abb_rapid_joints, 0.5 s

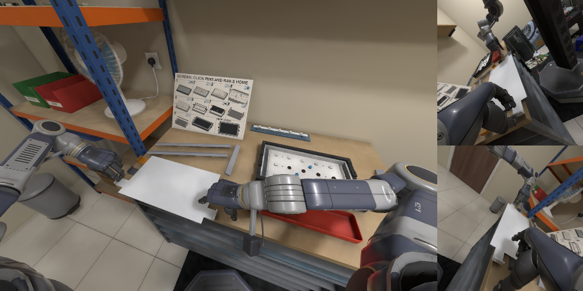R joints 45 81 -92 135 58 -56 32, 314 -3 61, 11 12 -99, 43 89 15, 71, tips 15 -12 123, 15 104 124, 6 44 74, -10 40 66, -21 39 60. L joints 62 79 -76 52 117 -109 -108, 460 386 39, 2 -16 -99, 24 96 -15, 15, tips 15 -32 124, 23 -61 125, 6 -62 125, -10 -40 66, -22 -39 60. Torso joints 492. Base. Camera 116 -2 512, 73 -2 -68, -3 -100 0
T_ROB_R: MoveAbsJ [45.1,81.1,-91.6,135.5,57.9,-55.6,31.6], vmax, fine, tool0;
T_ROB_R: g_MoveTo 71.2;
T_ROB_R: Set_thumb [15.2,-12.4,122.7];
T_ROB_R: Set_index [15.2,103.9,124.3];
T_ROB_R: Set_middle [6.0,43.7,74.0];
T_ROB_R: Set_ring [-9.7,40.4,65.9];
T_ROB_R: Set_little [-21.4,39.2,59.7];
T_ROB_L: MoveAbsJ [62.1,79.0,-76.4,51.7,117.2,-108.8,-108.5], vmax, fine, tool0;
T_ROB_L: g_MoveTo 14.6;
T_ROB_L: Set_thumb [14.5,-32.1,124.5];
T_ROB_L: Set_index [23.4,-61.4,125.3];
T_ROB_L: Set_middle [6.2,-61.9,125.2];
T_ROB_L: Set_ring [-10.0,-40.3,65.8];
T_ROB_L: Set_little [-21.6,-39.0,59.6];
Set_torso [492.2];
Set_base [0.0,0.0,0.0];

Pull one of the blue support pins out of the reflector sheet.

T_ROB_R: MoveAbsJ [49.0,85.4,-85.1,134.7,62.5,-60.1,37.1], vmax, fine, tool0;
T_ROB_R: g_MoveTo 41.9;
T_ROB_R: Set_thumb [15.8,11.2,113.0];
T_ROB_R: Set_index [15.2,86.6,120.1];
T_ROB_R: Set_middle [6.0,43.8,74.0];
T_ROB_R: Set_ring [-9.7,40.4,66.1];
T_ROB_R: Set_little [-20.7,39.6,59.3];
T_ROB_L: MoveAbsJ [62.3,82.3,-73.8,66.0,120.8,-104.3,-94.4], vmax, fine, tool0;
T_ROB_L: g_MoveTo 68.9;
T_ROB_L: Set_thumb [14.5,-3.8,124.6];
T_ROB_L: Set_index [23.4,-89.0,125.4];
T_ROB_L: Set_middle [6.2,-89.4,125.2];
T_ROB_L: Set_ring [-10.0,-40.4,65.3];
T_ROB_L: Set_little [-21.4,-39.0,59.6];
